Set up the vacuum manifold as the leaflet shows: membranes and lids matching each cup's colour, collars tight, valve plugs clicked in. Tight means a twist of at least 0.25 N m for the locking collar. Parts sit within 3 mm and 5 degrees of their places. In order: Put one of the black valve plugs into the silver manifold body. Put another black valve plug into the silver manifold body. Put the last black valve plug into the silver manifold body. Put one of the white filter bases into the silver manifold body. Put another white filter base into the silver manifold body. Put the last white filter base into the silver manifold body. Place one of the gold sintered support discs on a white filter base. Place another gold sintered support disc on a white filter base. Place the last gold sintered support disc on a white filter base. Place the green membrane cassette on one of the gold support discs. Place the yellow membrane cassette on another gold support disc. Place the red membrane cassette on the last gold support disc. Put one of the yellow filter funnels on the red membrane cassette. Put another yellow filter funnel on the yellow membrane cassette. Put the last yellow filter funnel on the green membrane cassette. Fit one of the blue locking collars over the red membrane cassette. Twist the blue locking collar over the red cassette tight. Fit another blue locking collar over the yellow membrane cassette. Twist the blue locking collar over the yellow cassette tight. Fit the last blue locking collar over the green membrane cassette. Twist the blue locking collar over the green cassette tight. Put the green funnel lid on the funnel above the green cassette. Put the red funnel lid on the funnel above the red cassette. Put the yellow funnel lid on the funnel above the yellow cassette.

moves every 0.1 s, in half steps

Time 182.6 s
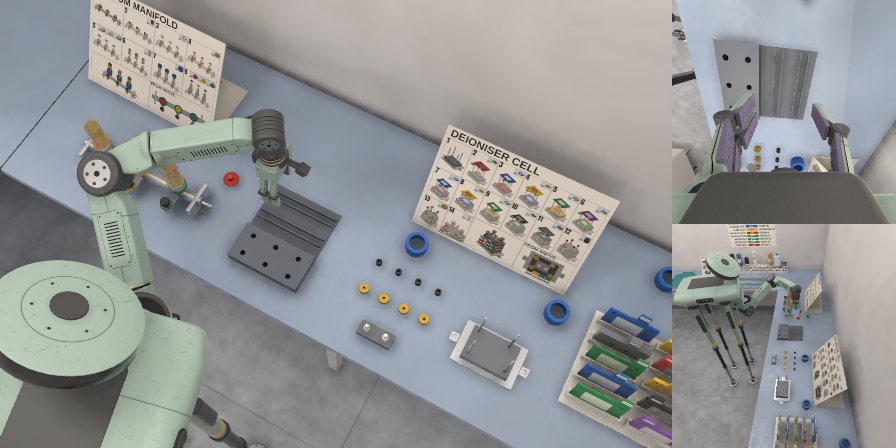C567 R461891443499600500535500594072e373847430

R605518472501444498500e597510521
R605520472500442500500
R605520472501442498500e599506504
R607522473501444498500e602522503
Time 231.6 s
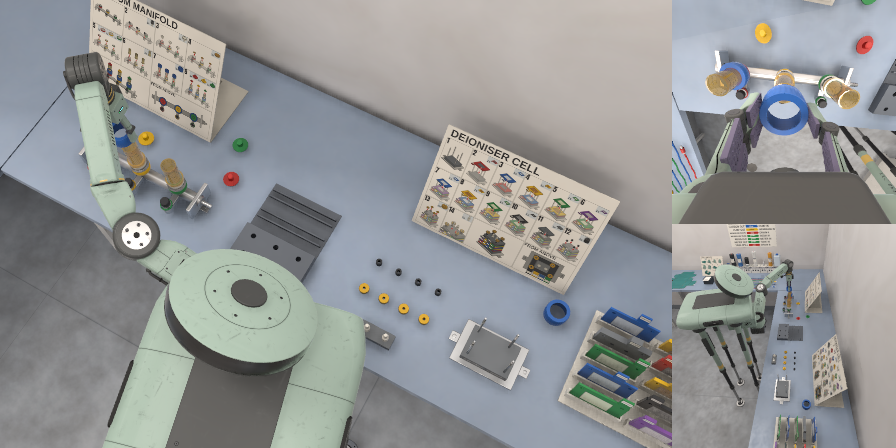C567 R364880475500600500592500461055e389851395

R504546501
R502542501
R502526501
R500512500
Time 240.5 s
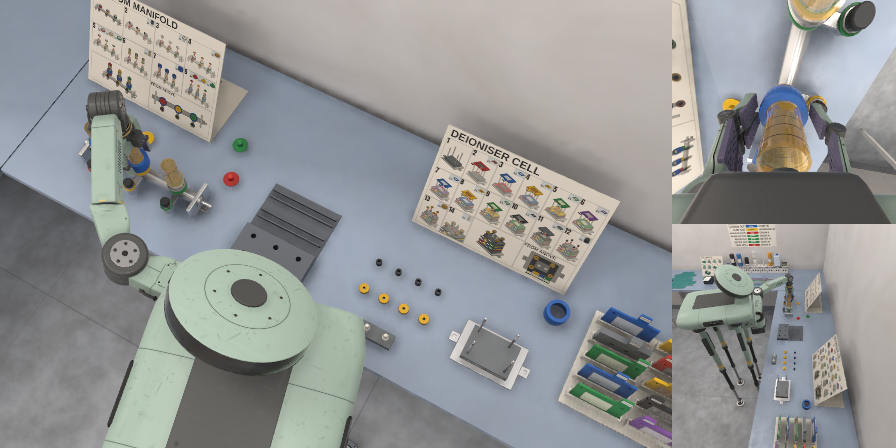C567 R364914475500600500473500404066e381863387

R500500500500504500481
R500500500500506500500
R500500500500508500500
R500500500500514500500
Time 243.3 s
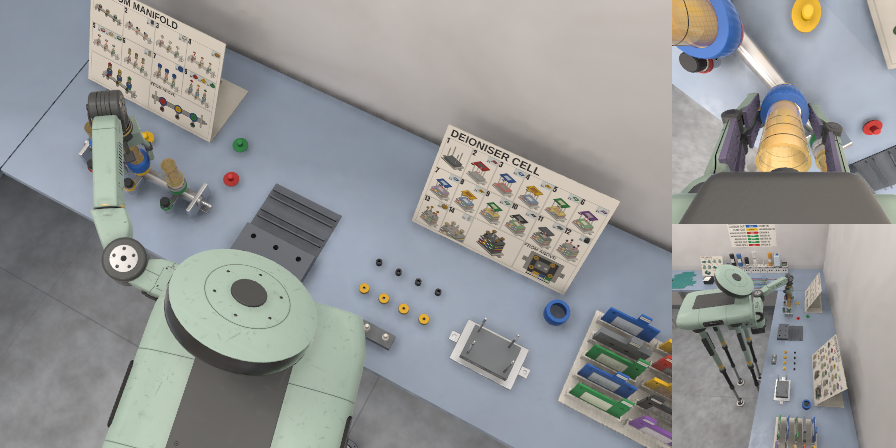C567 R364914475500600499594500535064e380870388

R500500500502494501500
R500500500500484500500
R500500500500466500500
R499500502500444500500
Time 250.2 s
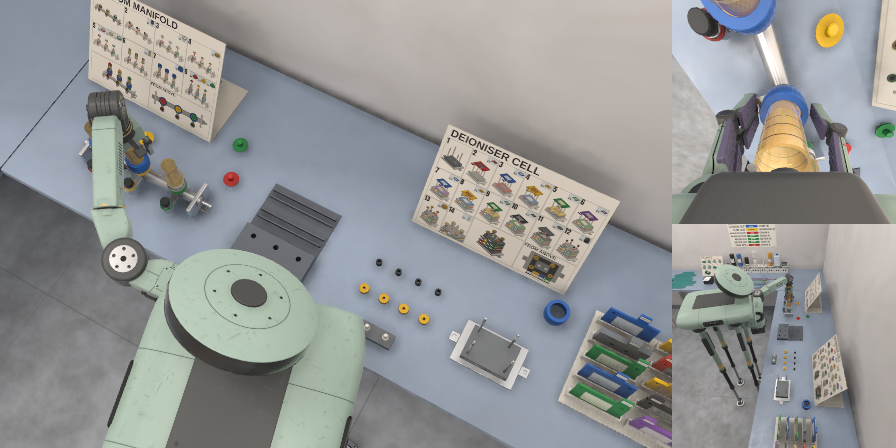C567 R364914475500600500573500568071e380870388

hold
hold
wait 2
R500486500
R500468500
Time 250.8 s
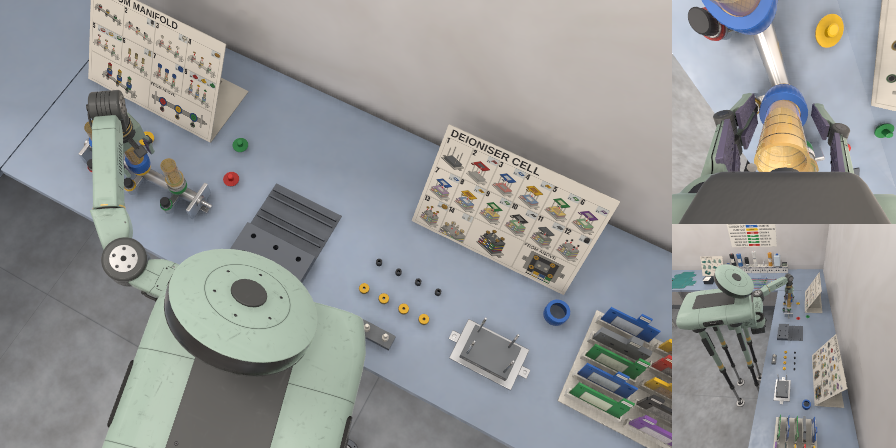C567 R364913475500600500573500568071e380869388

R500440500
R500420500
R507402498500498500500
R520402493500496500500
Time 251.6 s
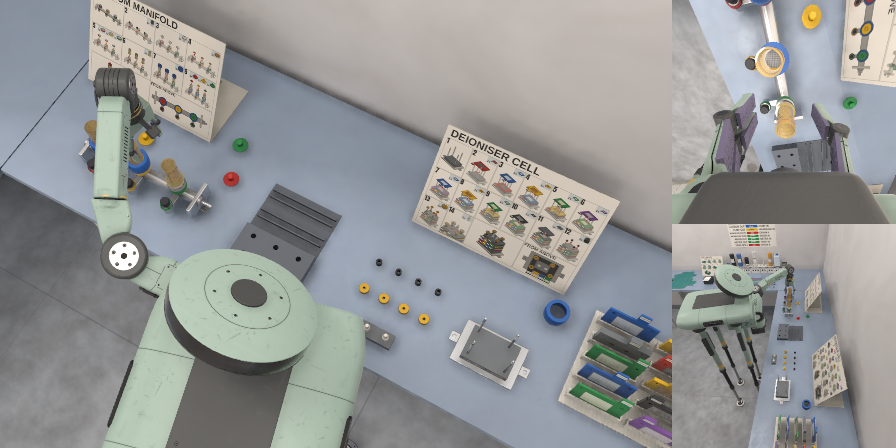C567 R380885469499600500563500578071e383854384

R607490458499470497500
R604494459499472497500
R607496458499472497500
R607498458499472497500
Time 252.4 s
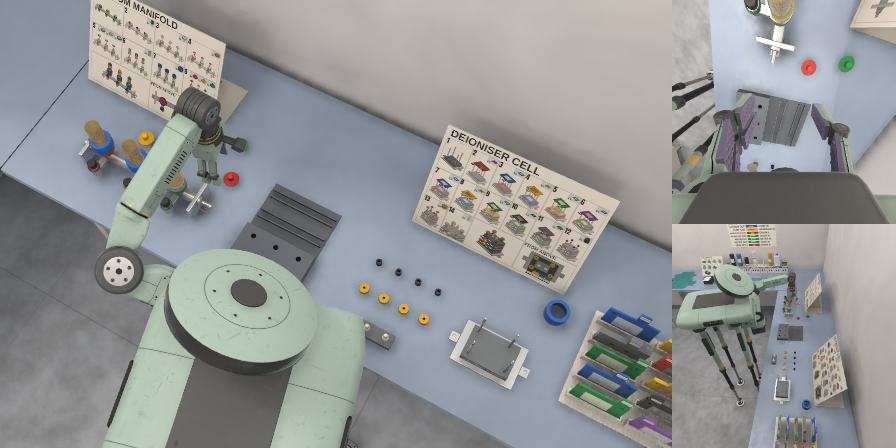C567 R425882452499600500526500597071e383849377

R608504458499472497500e508502529
R606504460499472497500e511504539
R606506460499472497500e517502545
R606506460499472497500e522498549
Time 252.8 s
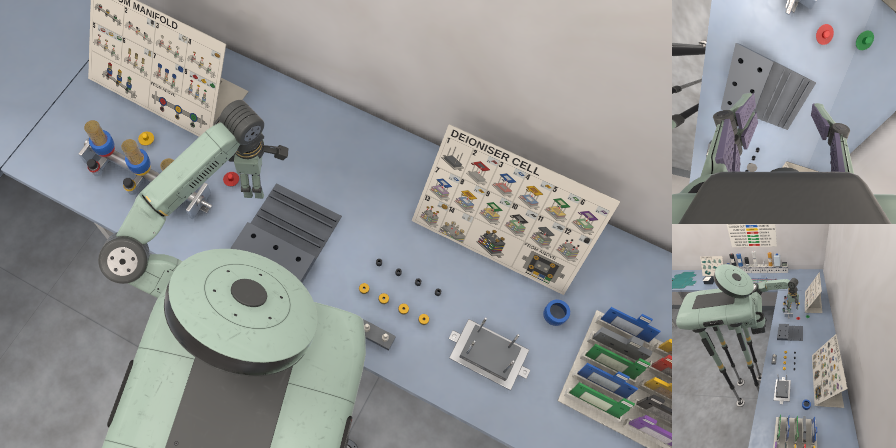C567 R448883443499600500505500600071e385848384

R608506458499472497500e528496556
R608508458498470499500e533496564
R606508460499472497500e540484558
R608510458499472497500e548480559
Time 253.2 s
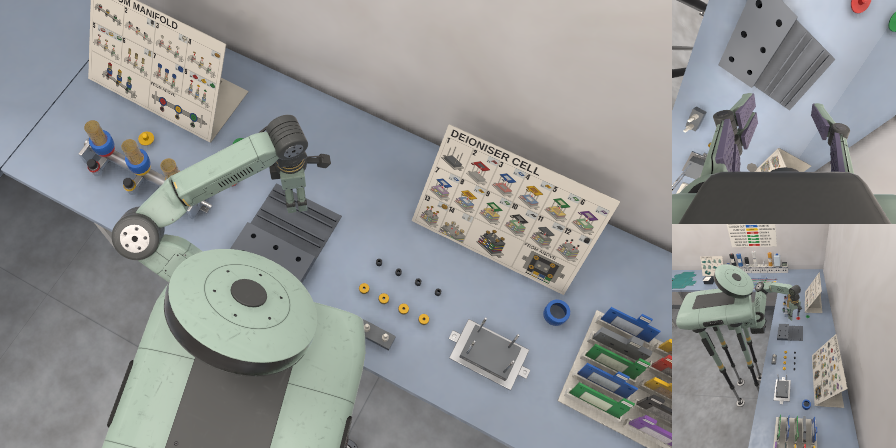C567 R471884435499600500484500599071e393846396

R604508459499472497500e555484564
R604510459499472497500e565498577
R608510458499472497500e574506585
R608512458500472500500e585506585
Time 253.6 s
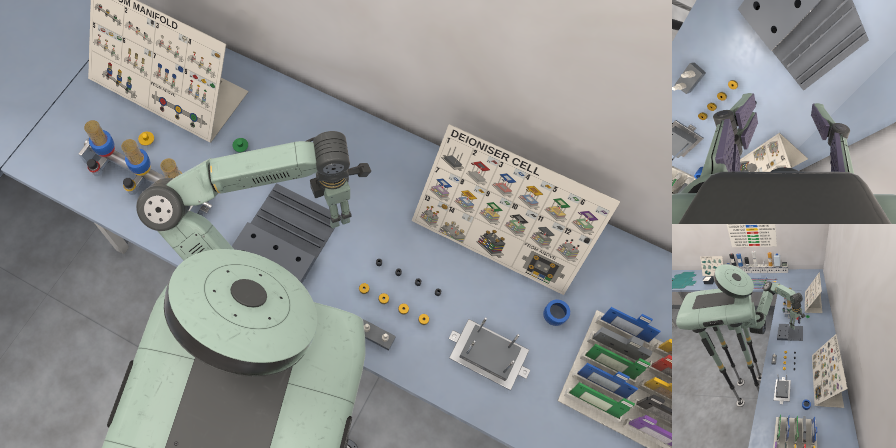C567 R493886426500600500464500593071e406844412

R603512461500472500500e593510581
R606512460499472497500e600508573
R606512460499472497500e606506565
R606514460501472498500e612506554
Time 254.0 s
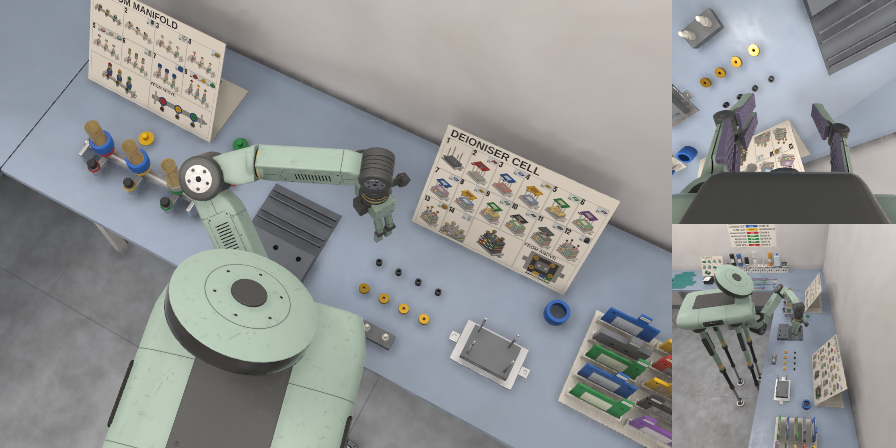C567 R515889418499600499445500584071e427844427

R608514458501472498500e619508546
R603514461501472498500e618516537
R606516460499472497500e623524533
R606518460499472497500e621520521
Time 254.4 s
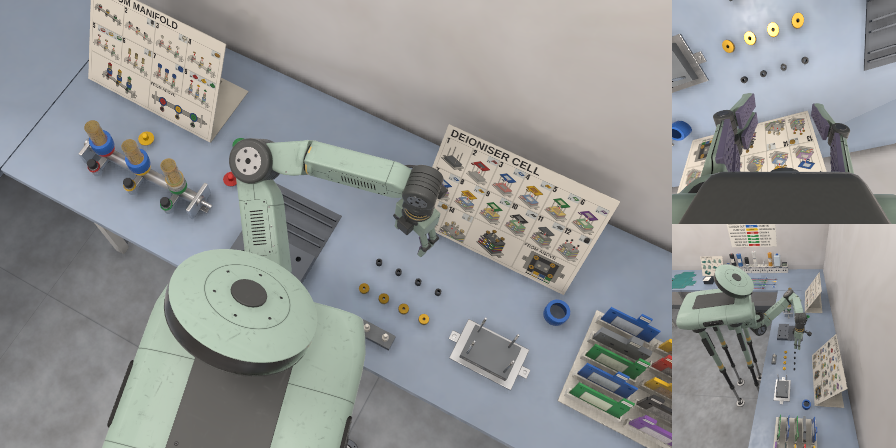C567 R538892409499600500429500571071e454847436

R606518460501472498500e616506504
R606518460501472498500e617514498
R605520461501472498500e611516491
R605522461499472497500e604508480
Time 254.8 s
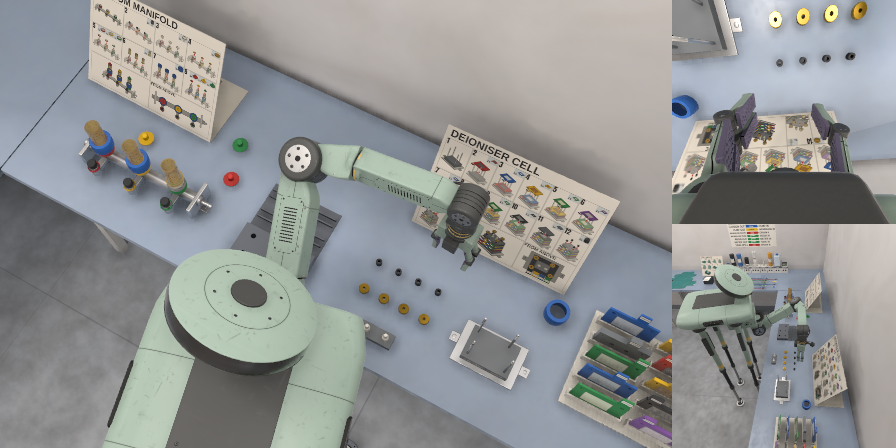C567 R560896400499600499416500555071e479850436

R605522461501472498500e600500470
R602524463501474498500
R604526463501474496500
R604528463501472496500
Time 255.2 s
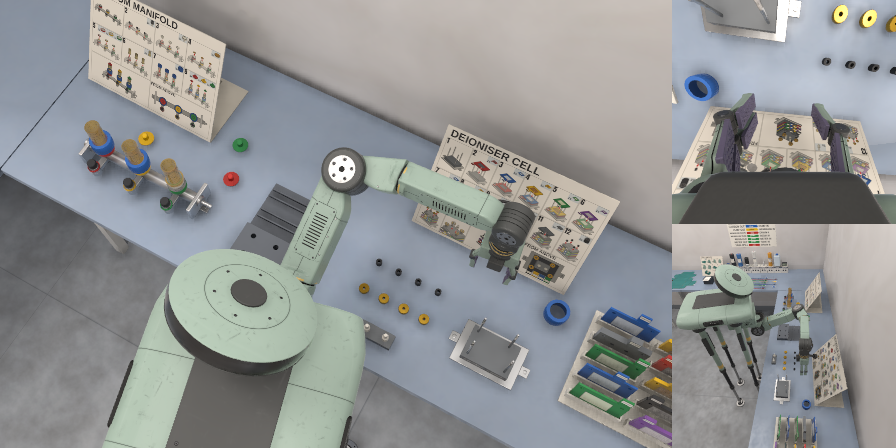C567 R583901392499600500407499537071e501850428

R602530463501472498500
R600532464501474498500
R600538464501474498500
R599542466500474496500
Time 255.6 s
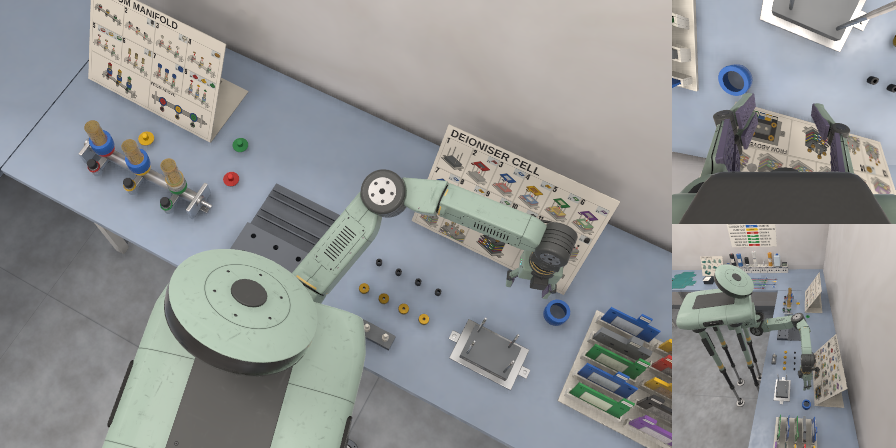C567 R604908383499600500402499517071e521854416

R593550470500476496500
R581552474501478498500
R562554479501484498500
R541550488501490496500
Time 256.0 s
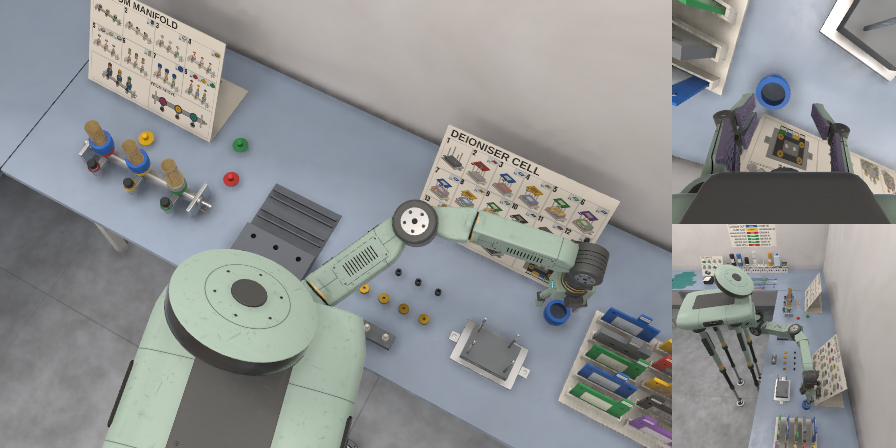C567 R621918377499600499400499502071e535862403

R522538498501494496500
R510528502
hold
R499504502500500500500
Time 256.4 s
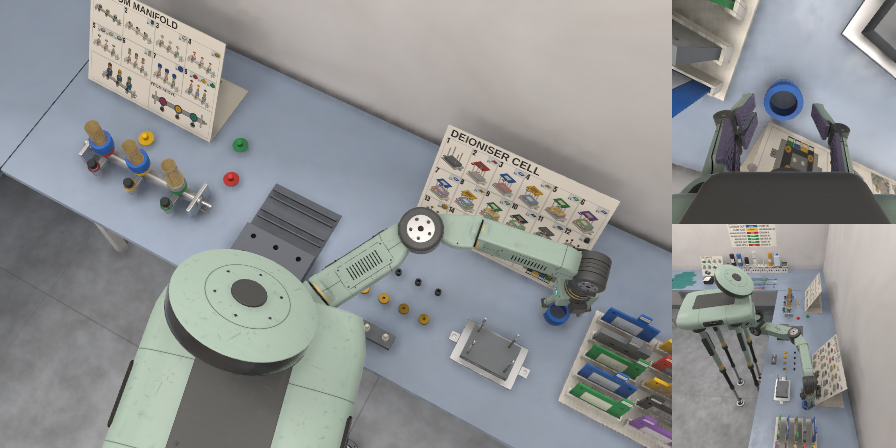C567 R624924376500600500400500499071e537865401

hold
hold
hold
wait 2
R502510501
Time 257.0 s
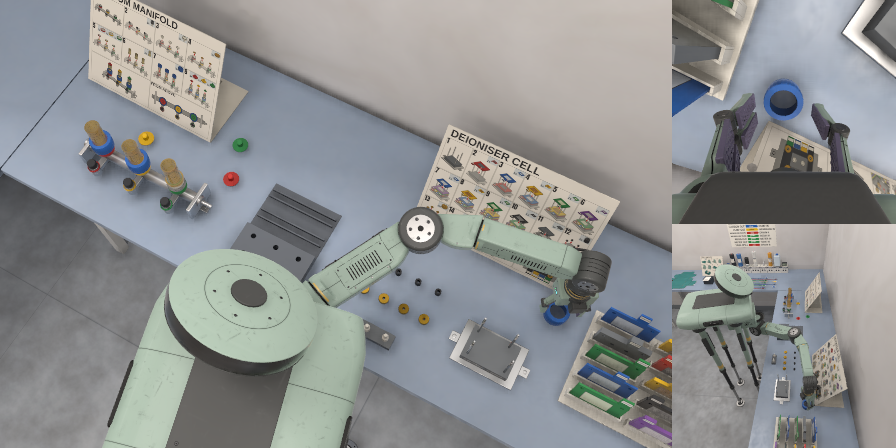C567 R624925376500600500400500499071e537865401

R503522499
R501534498
R500538500
R499532502
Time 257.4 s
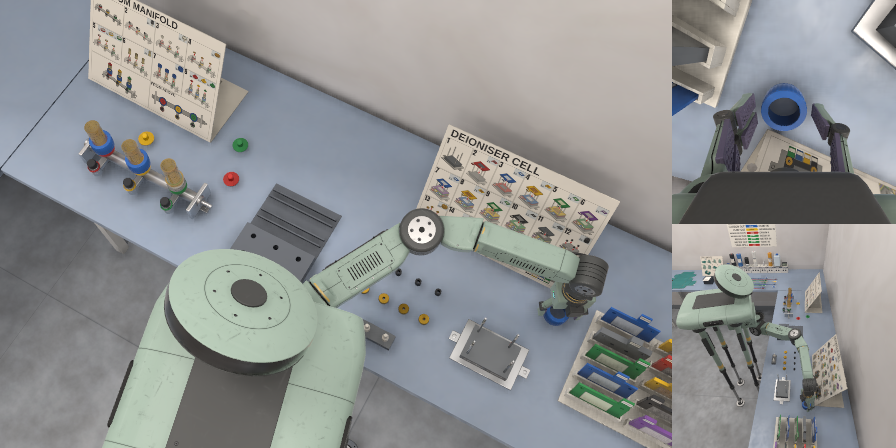C567 R624932376500600500400500499071e538868402

R500520500
R500508500
hold
hold
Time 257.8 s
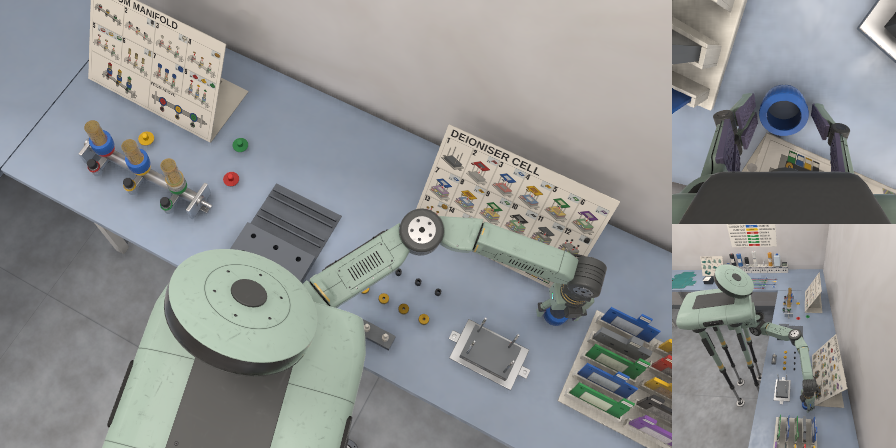C567 R624933376500600500400500499071e538869402

R500500500500500500476
hold
hold
hold
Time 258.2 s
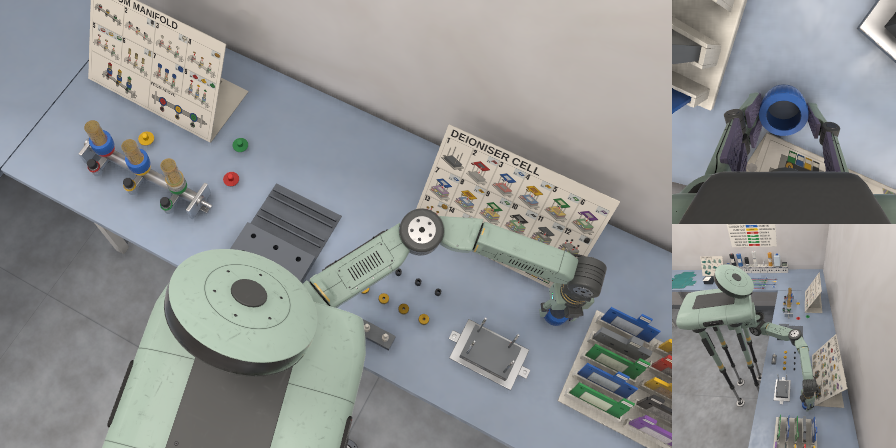C567 R624933376500600500400500499056e538869402

hold
hold
hold
hold
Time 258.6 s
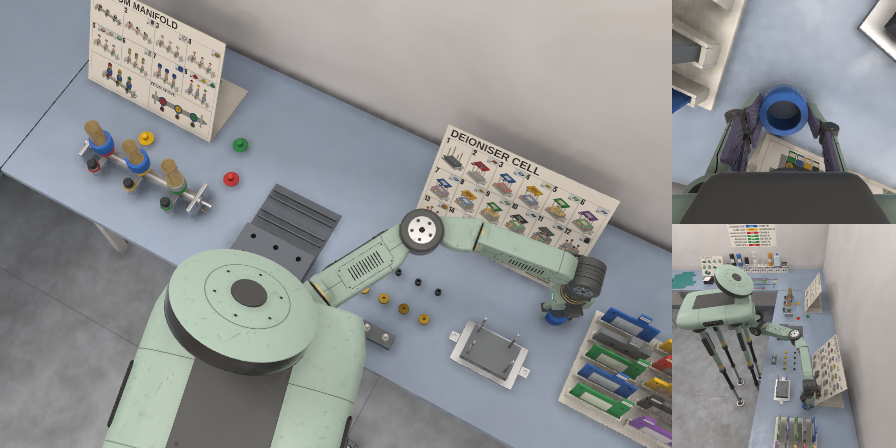C567 R624933376500600500400500499055e538869402

hold
hold
R500486500
R495470502500498500500
R477448508500492500500
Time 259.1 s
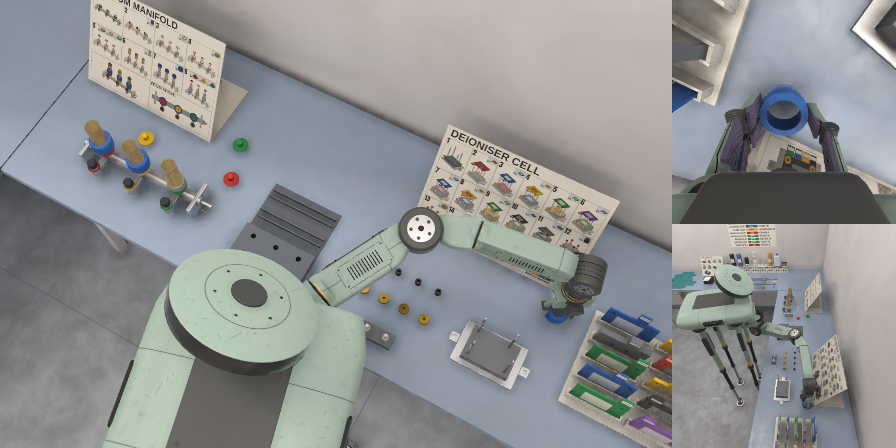C567 R623929377500600500400500498055e537867402

R456434515500488500500
R434428526500482500500
R417432532499476502500
R409444535499472502500e424460563
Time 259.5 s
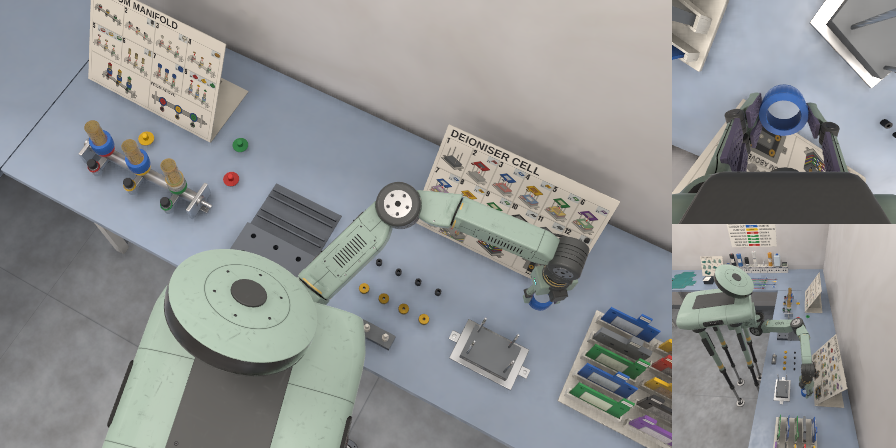C567 R609915382501600500401501483055e526857413

R403450535499470502500e420482568
R400458536497470503500e418488562
R397460539499470504500e410478555
R399464538499470502500e412486550
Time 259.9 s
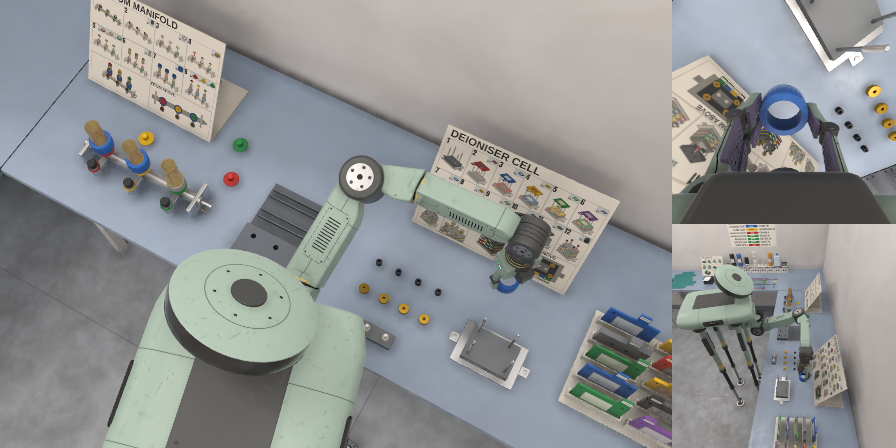C567 R587906390501600500408501462055e507852426

R398466537499470502500e410500549
R397470539499470504500e407498541
R395472539499470504500e400488532
R395472539499468502500
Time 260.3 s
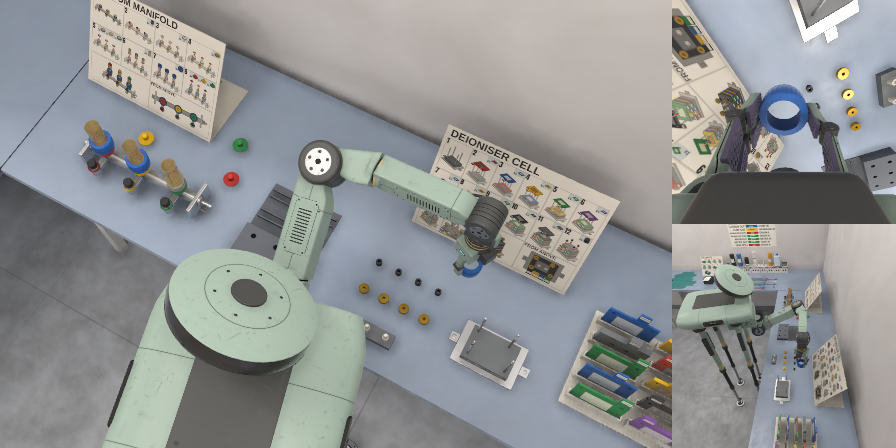C567 R565899397501600500418501442055e486850435

R394474540499468502500
R397476539499470502500
R394476540499468502500e385494505
R390476539499468504500e385500498
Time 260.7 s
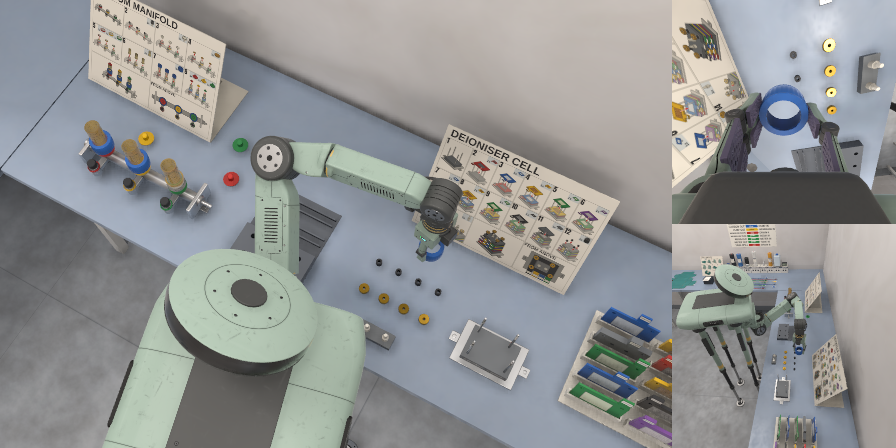C567 R543894406502600501434502425055e461847437

R392478540499468504500e383496487
R392480540499468502500e375488473
R392480540499468502500
R392482540499468502500
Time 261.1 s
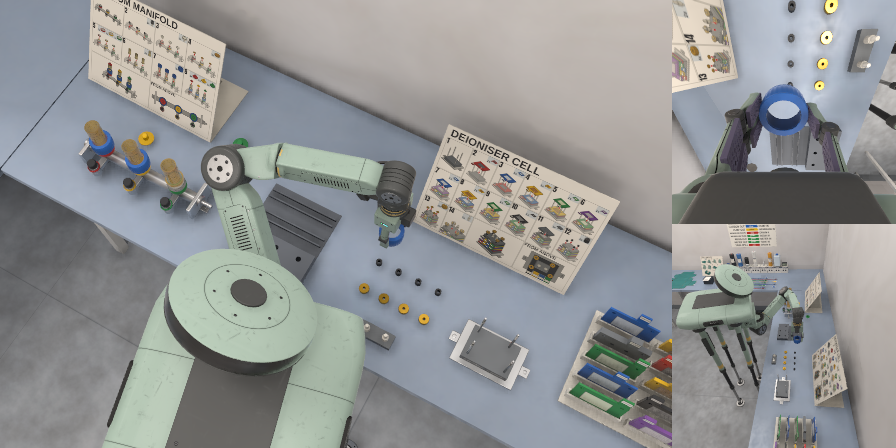C567 R520890414501600501453501412055e436846432

R392484542499468502500
R392484540499468502500e389506442
R392484542499468502500e392496426
R395484539499470502500e402496421
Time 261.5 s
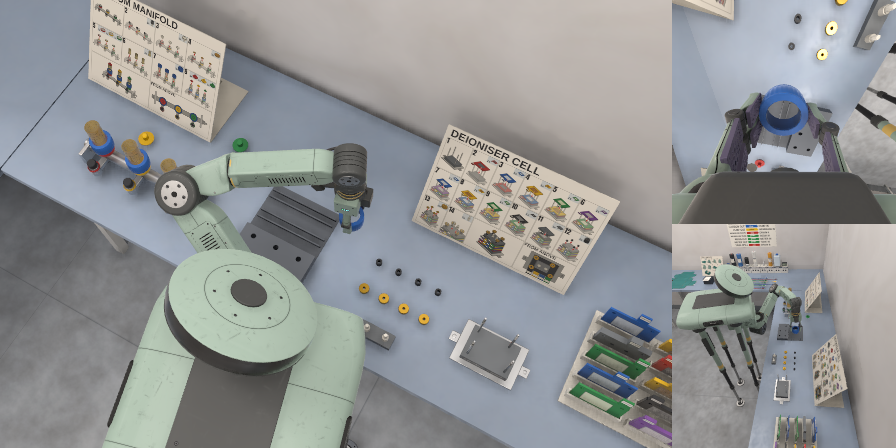C567 R497886422501600500474501403055e412847419

R392486540499468502500e412502418
R392488540499468502500e421494409
R392488540500468500490e430492404
R392488540500468500500
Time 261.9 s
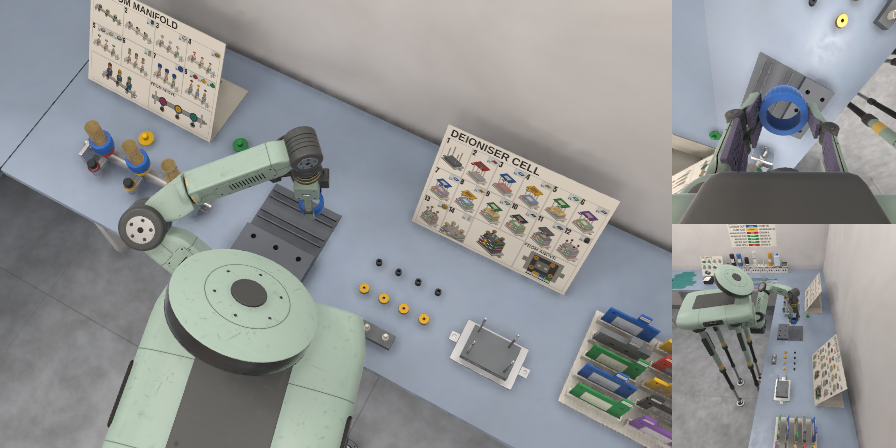C567 R474884430501600500498500400055e394847400

R394488540499468502500e453502422
R394490540499468502500e463502430
R392490540501468503500
R390494541502468501500e474502439
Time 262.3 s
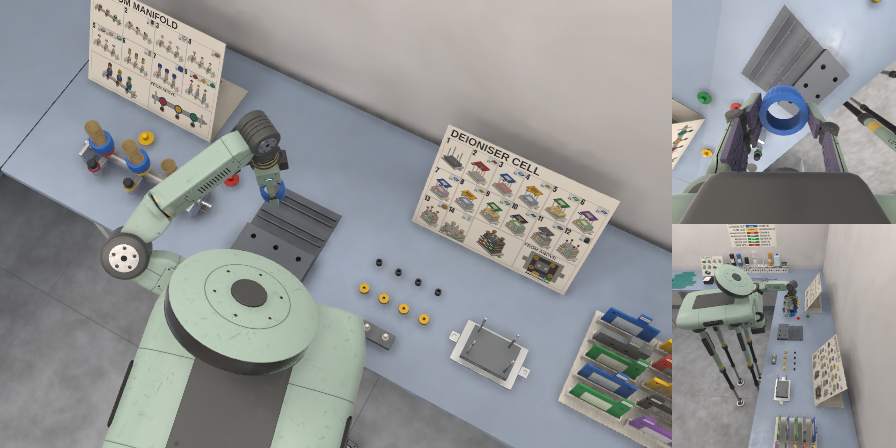C567 R452882438501600500521500402055e386848385

R390494541500468500500e481500443
R392494542499468502500e486502458
R394496540501470503500e488508470
R392500540501468503500e490508477
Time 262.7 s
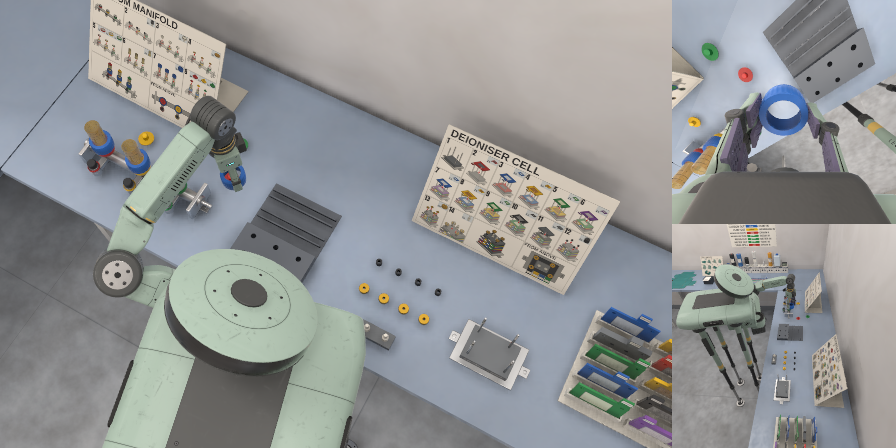C567 R429881446501600500543499410055e382849376

R392502542502468501500
R392504542502468501500
R392506542501468503500
R397510539501470503500
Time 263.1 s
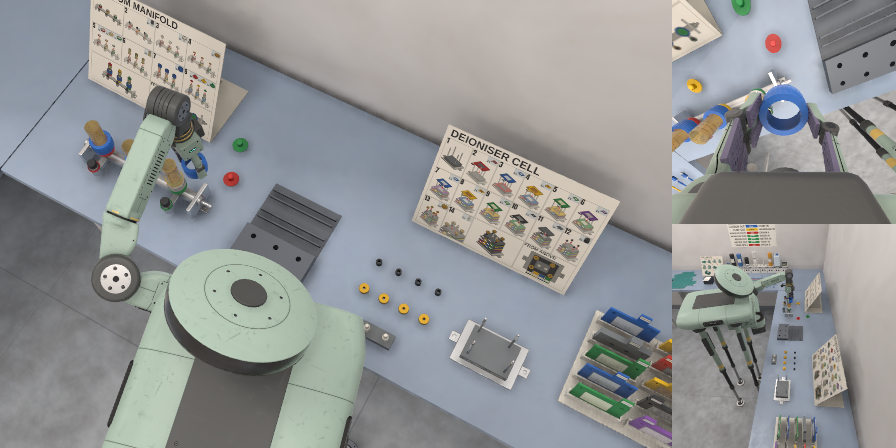C567 R406882455501600500562499422055e381851373

R405514536501472503500
R419520531501476503500
R444524523501482503500
R468524516
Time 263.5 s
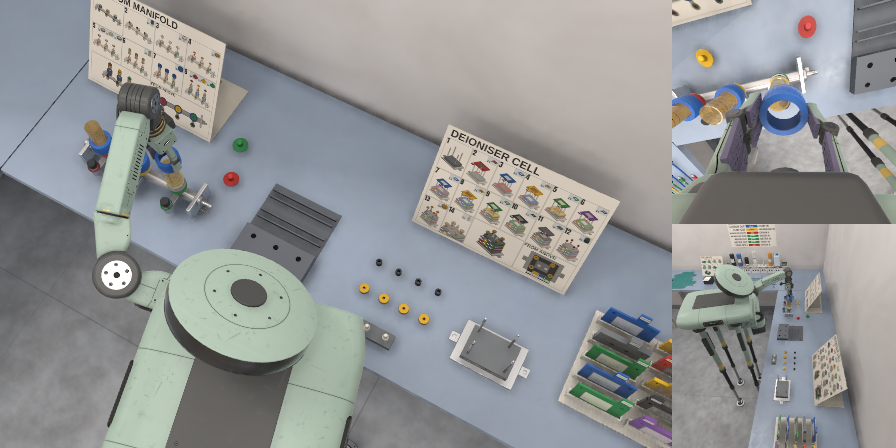C567 R391886460500600500574500433055e381852374

R484520509500496500500
R494510504500498500500
hold
hold
hold
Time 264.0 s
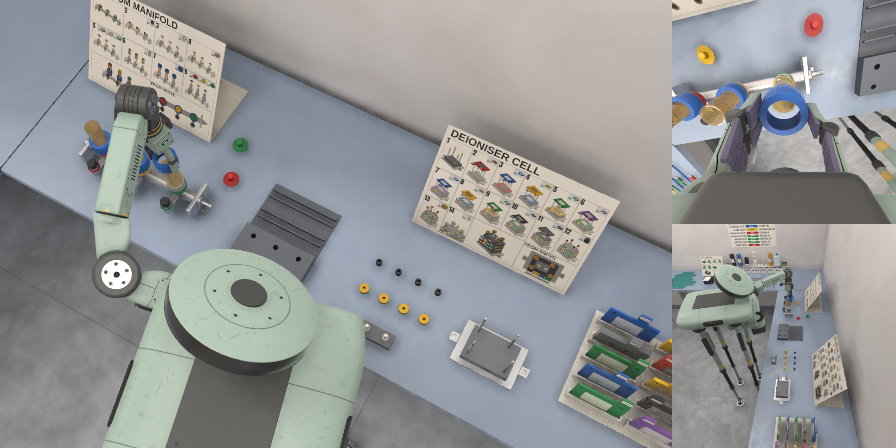C567 R389888461500600500575500434055e380853375

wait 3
R500508500
R500516500e494514498
R500528500e491522496
R501538498
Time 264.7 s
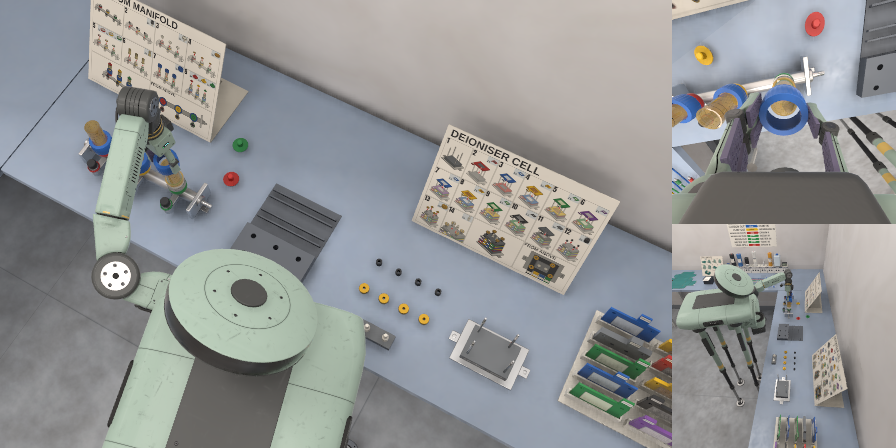C567 R389891461500600500575500434055e379856375

R500548500
R500552500e495510490
R500548500e499496487
R501544498e498500489
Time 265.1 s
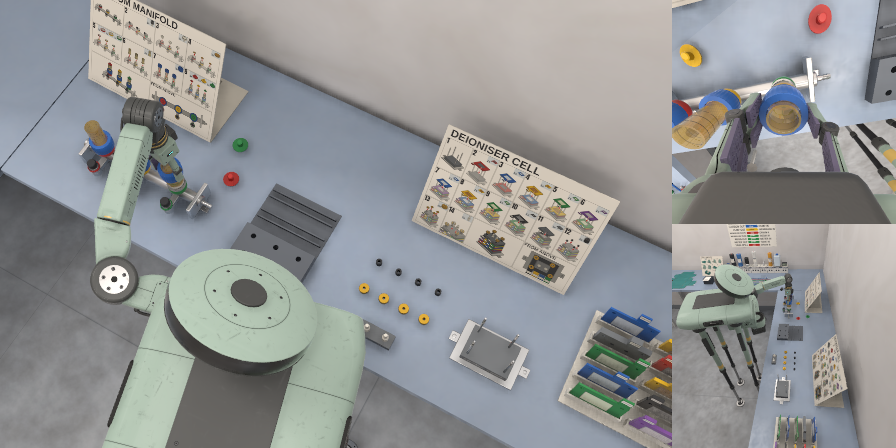C567 R389902461500600500575500434055e378858373

R500540500
R500538500
R500530500
R498526499
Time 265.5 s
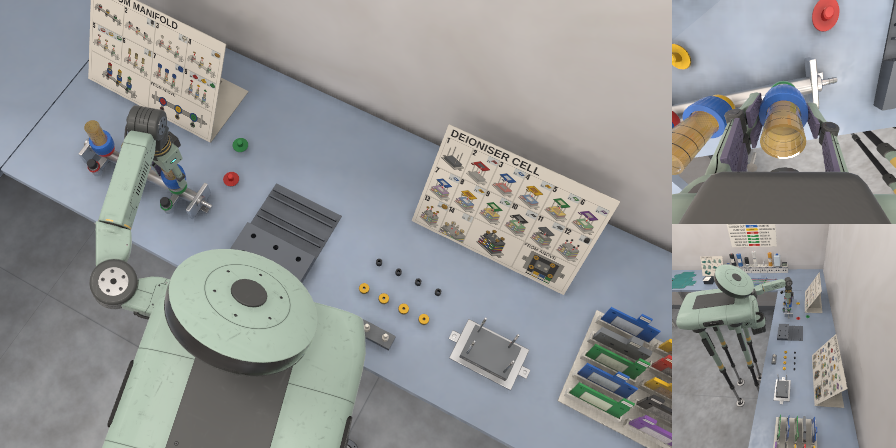C567 R389910461500600500575500434055e377861372

R500522500
R500516500
R500510500
R500506500
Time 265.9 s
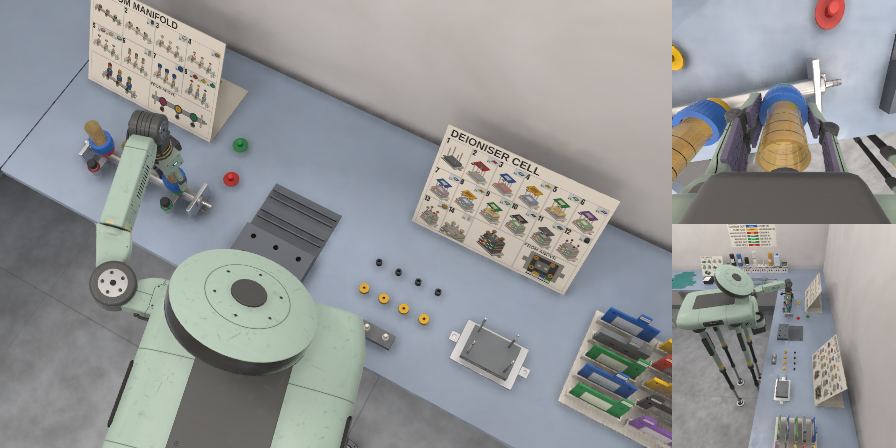C567 R389913461500600500575500434055e377862372

hold
hold
hold
R500504500500526500500
R500504500500554500500
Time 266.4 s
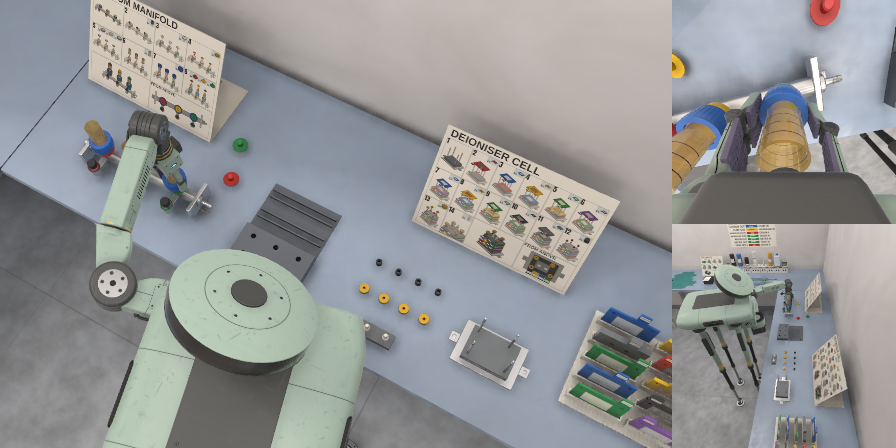C567 R389913461500600500566500425055e377863372

R500504500500580500500
R500504500500598500500
R500504500500606500500
R500504500500606500500
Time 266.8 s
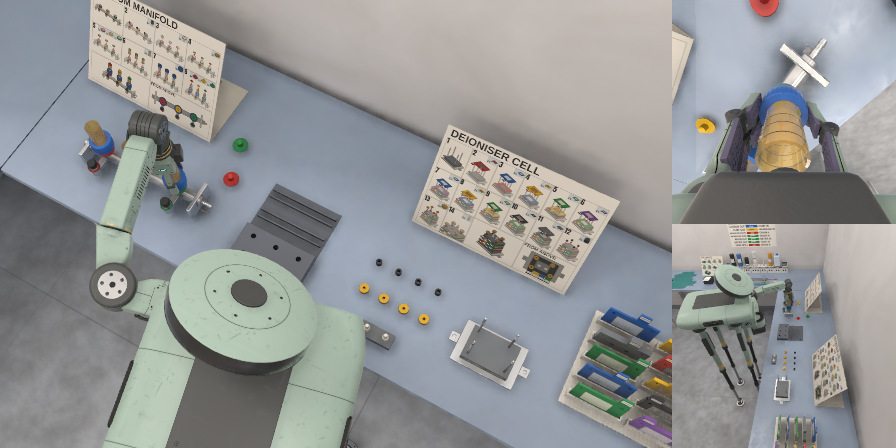C567 R389913461500600500502500400055e376866372

R503504499500608500500
R503502499500608500500
R501502498500606500500e500498500
R501502498500608500500
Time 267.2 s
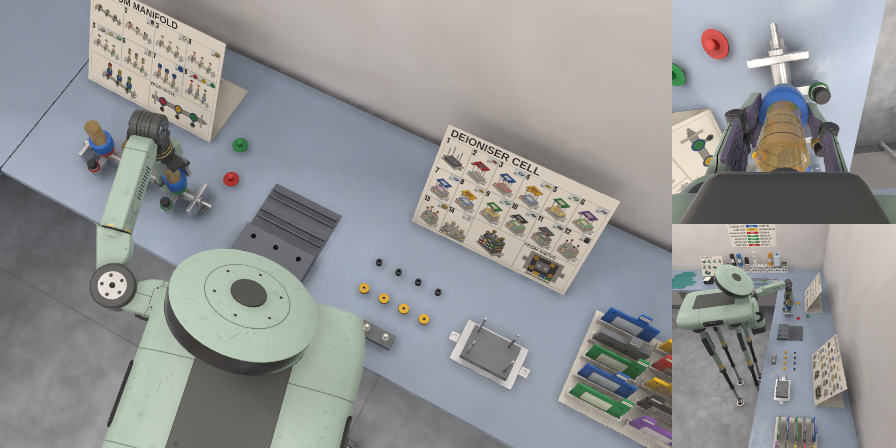C567 R389913461500600500431500427055e375868373

R501502498500608500500
R501502498498610499500
R501502498498606499500e503486499
R501502498500606500500
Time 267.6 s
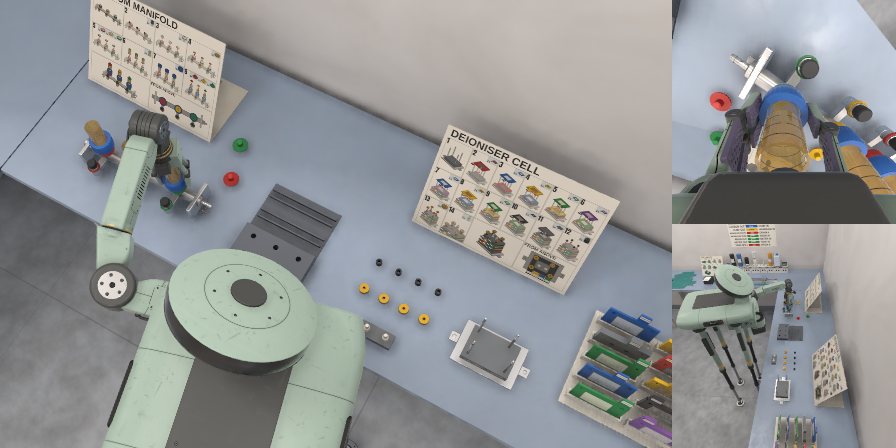C567 R389913461500600500400500499055e375868373

R501502498500606500500
R501502498498606499500
R501502498499608502500e500502500
R499502497499608502500e502484494
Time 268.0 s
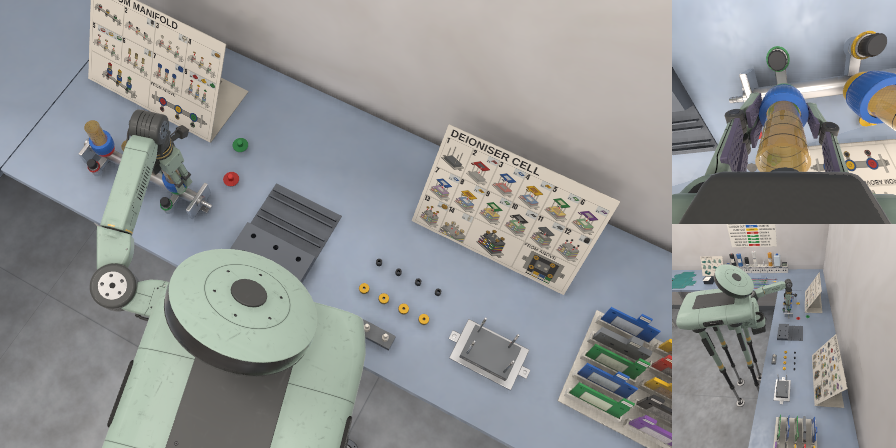C567 R389913461500600500428500569055e375869373

R499502497499608502500
R499502497499608502500
R499502497500608500500
R499502497500606500500e501494498
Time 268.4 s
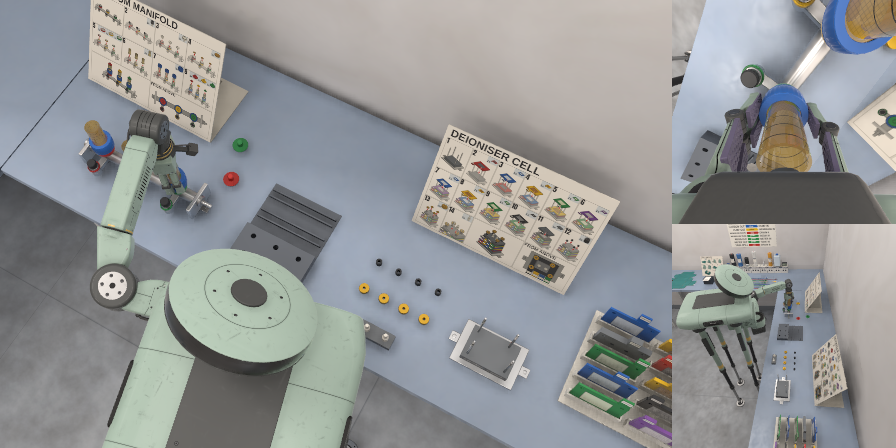C567 R389914461500600500498500600055e375869373

R499502497500606500500e503478493
R499502497500606500500
R499500497500606500500
R498500499500606500500
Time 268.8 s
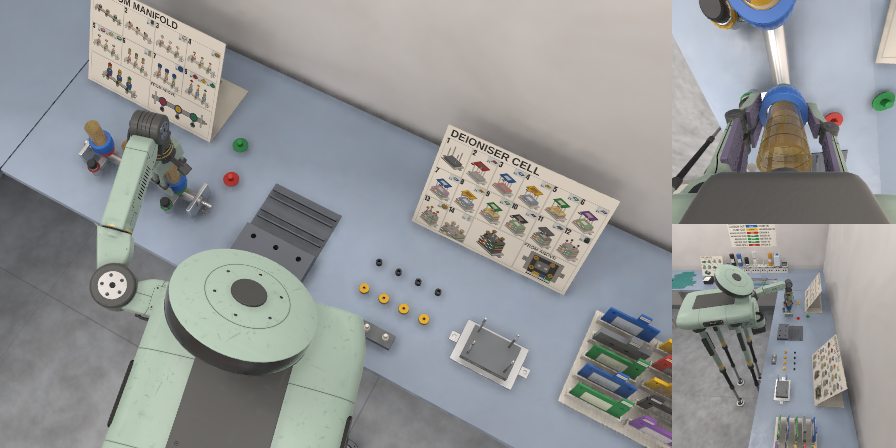C567 R389914461500600500569500573055e375868373

R498500499500606500500
R498500499502604501500
R498500499502590501500
R498500499500568500511
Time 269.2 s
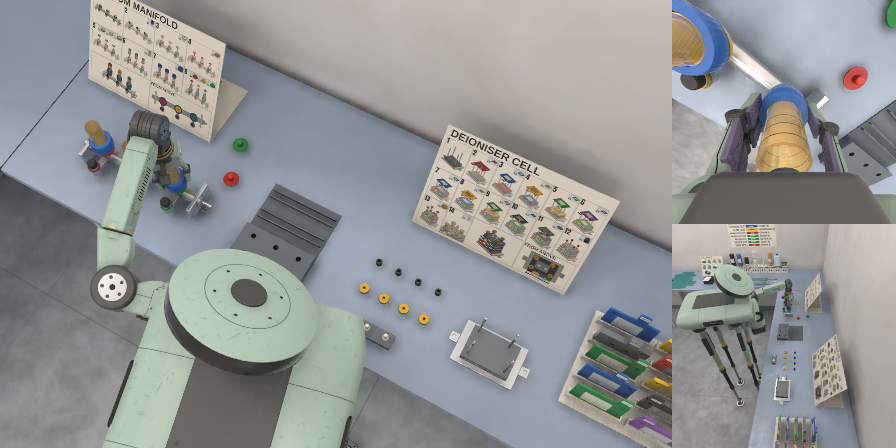C567 R389914461500600500599500511055e375871373

R500500500500536500500
R500500500500508500500
R500500500500494500500
R500500500500484500500
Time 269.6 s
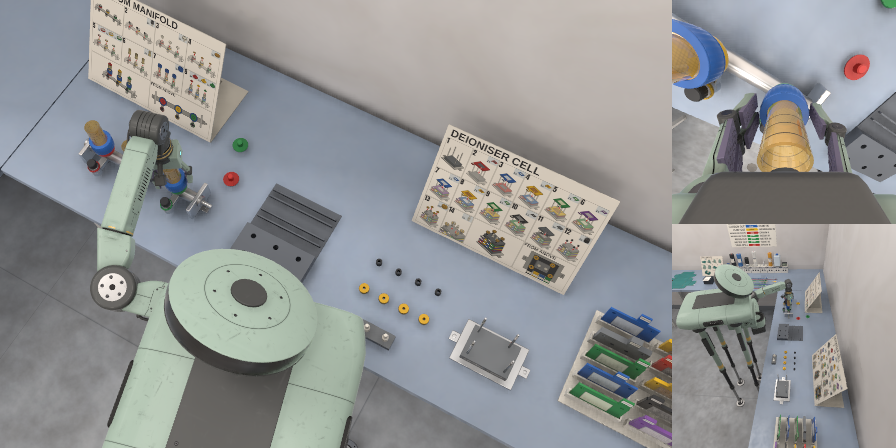C567 R389914461500600500600500505066e375872374

R500500500500466500500
R500500500500444500500
R500500500500420500500
R500500500500404500500
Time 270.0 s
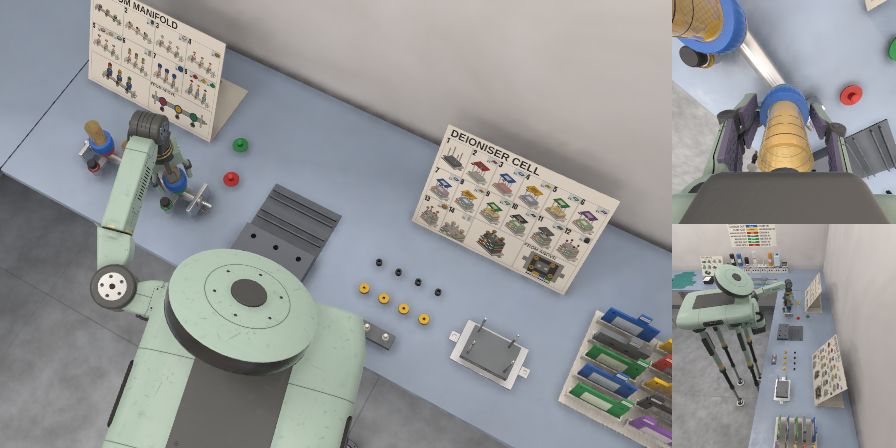C567 R389914461500600500587500549066e375870373

R500500500500392500500
R500500500500392500500
R500500500500394500500
R500500500500394500500
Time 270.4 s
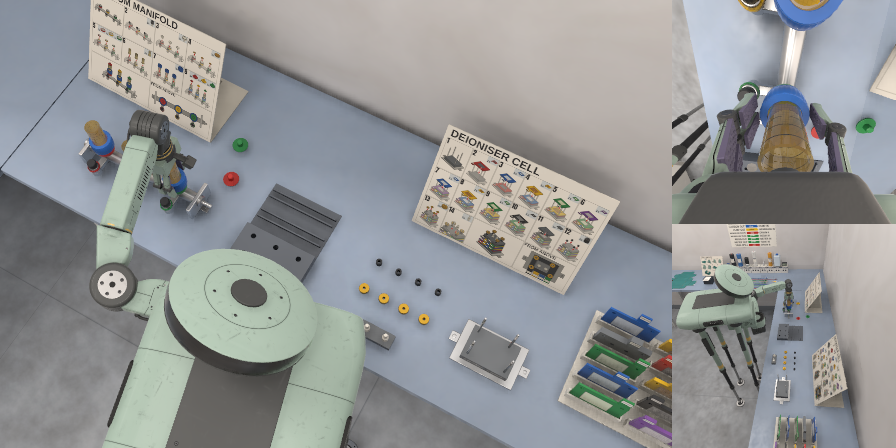C567 R389914461500600500526501596066e376867373

R500500500500392500500
R500500500502390501500
R500500500500394500500
R500500500500392500500
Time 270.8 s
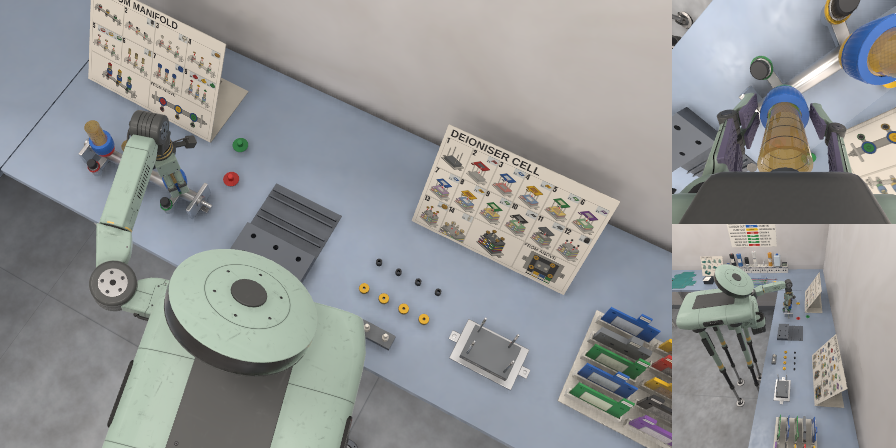C567 R389914461500600500449500586066e377863372

R500500500500394500500
R500500500500390500500
R500498500500392500500
R500500500500394500500
